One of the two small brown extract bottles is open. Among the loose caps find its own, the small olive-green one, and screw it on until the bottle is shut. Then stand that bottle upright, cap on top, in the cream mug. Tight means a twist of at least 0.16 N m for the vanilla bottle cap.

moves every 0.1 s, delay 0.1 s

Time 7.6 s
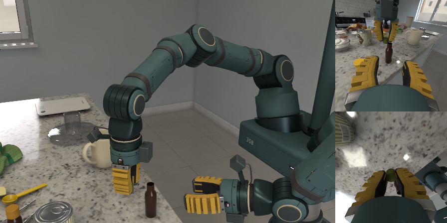C522 R481602403500600500521500598017e523537475 L518607397406516531532505595051e602526364

R504481500500483500500 L493506502504496500500
R505484500500482500500 L492506503503496500500
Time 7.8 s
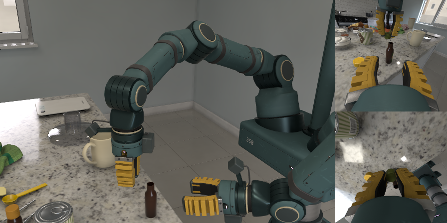C522 R482598403500600500508500600017e524535476 L516608397405515529529502596051e600528364

R506486500500482500500 L491507503502497500500
R506488500500482500500 L490507503
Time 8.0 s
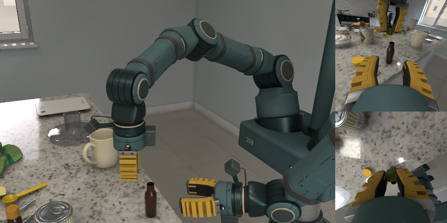C522 R484594403500600500494500600017e524533477 L514610398405515527527501596051e598530363

R507491500500482500500 L489506503
R508493500500482500500 L489505503501500500500
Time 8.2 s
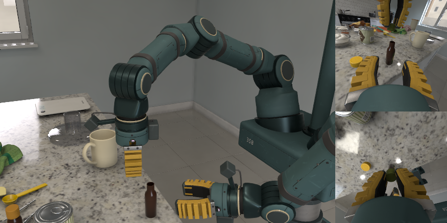C522 R485593403500600500481500598017e524532477 L512611398405514527527500596051e596532363

R508494500500482500500 L490505503
R508496500501482500500e498500505 L492505502
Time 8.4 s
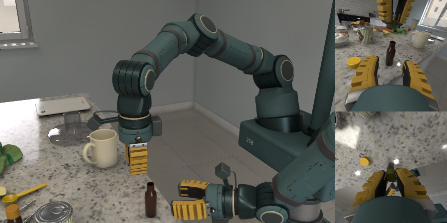C522 R487591403500600500467500594017e524531478 L510612399405514527527500596051e595533364

R509497500501482499500e498500505 L493504501
R509498500500482499500 L494503501
